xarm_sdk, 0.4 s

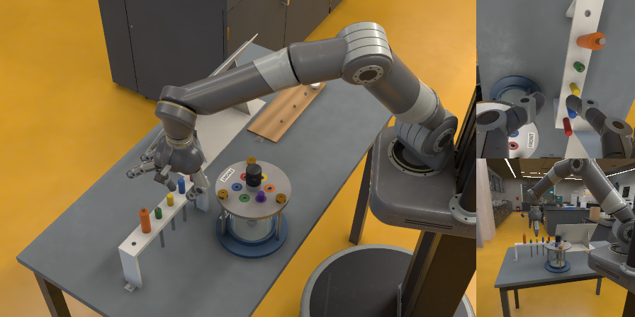R 623 225 247, 5 -3 -100, 95 -29 6, 29, tips 0 -27 176, 30 124 157, 0 25 178, -30 124 157. Base. Camera 291 1197 1431, 13 -67 -73, -98 -19 0
arm.set_servo_cartesian([623.1, 225.1, 246.6, 176.7, 0.7, 72.9])
arm.set_gripper_position(164)
arm.move_thumb(0.0, -27.4, 175.7)
arm.move_index(30.3, 124.2, 157.2)
arm.move_middle(0.0, 25.3, 178.2)
arm.move_ring(-30.3, 124.4, 157.1)
base.move(0.0, 0.0, 0.0)

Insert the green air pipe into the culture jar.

arm.set_servo_cartesian([681.8, 242.7, 215.2, 175.3, -0.1, 51.8])
arm.set_gripper_position(165)
arm.move_thumb(0.0, -27.5, 175.7)
arm.move_index(30.3, 123.5, 157.7)
arm.move_middle(0.0, 25.4, 178.1)
arm.move_ring(-30.3, 123.8, 157.4)
